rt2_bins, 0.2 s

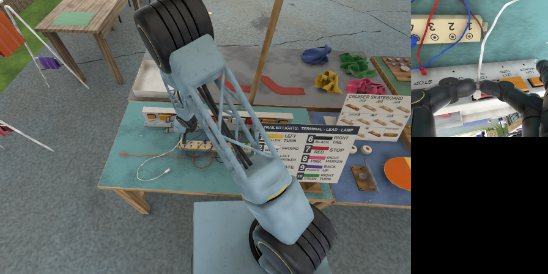R 648 307 1031, 41 18 -89, 5 97 22, 4, tips 0 -17 158, 30 94 177, 0 10 161, -30 95 176. Base. Head -2 57. Camera 11 202 1911, 55 -2 -83, -3 -100 0

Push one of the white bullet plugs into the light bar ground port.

0 151 104 101 128 128 128 255 128 128 128 128 128 128 128 128 128 128 128 128 128 128 128 128 128
